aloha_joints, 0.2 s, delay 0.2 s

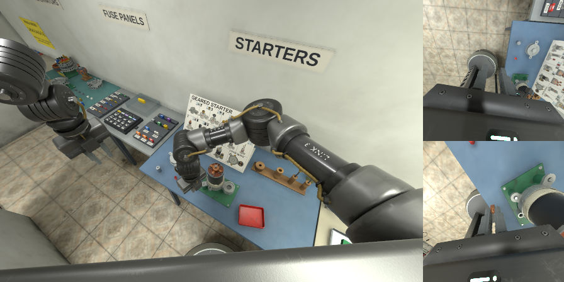R joints 76 -10 -111 85 -71 -12 147, 401 56 109, 0 0 -100, 62 -79 0, 8. L joints -46 140 37 129 -54 13 34, 420 321 356, 0 0 -100, 72 -69 0, 26. Torso joints 937. Base. Camera 126 -4 777, 62 -4 -78, -6 -100 0
[-0.801, 2.446, 0.650, 2.255, -0.943, 0.224, 0.594, 0.23, 1.329, -0.182, -1.932, 1.480, -1.232, -0.210, 2.573, 0.07, 0.937, 0.000, 0.000, 0.000]

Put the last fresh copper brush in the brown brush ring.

[-0.811, 2.445, 0.648, 2.255, -0.940, 0.213, 0.594, 0.23, 1.507, -0.133, -1.939, 1.639, -1.212, -0.084, 2.358, 0.05, 0.941, 0.000, 0.000, 0.000]
